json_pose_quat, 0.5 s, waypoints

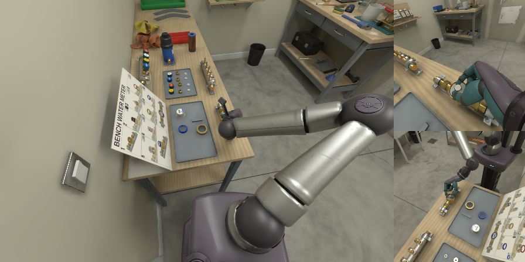R 546 28 75, 61 34 -72, 48 -88 0, 9, tips 16 27 124, 16 59 126, 7 44 66, -10 42 59, -21 40 53. Camera 14 156 688, 57 2 -82, 4 -100 0
{"arm": {"position": [0.546, 0.028, 0.075], "rotation": [0.094, -0.898, -0.231, -0.363], "gripper": 0.009, "thumb": [0.016, 0.027, 0.124], "index": [0.016, 0.059, 0.126], "middle": [0.007, 0.044, 0.066], "ring": [-0.010, 0.042, 0.059], "little": [-0.021, 0.040, 0.053]}}

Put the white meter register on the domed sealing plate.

{"arm": {"position": [0.549, 0.070, 0.108], "rotation": [0.099, -0.894, -0.247, -0.360], "gripper": 0.052, "thumb": [0.015, 0.001, 0.124], "index": [0.015, 0.092, 0.125], "middle": [0.006, 0.044, 0.073], "ring": [-0.010, 0.042, 0.063], "little": [-0.020, 0.039, 0.058]}}
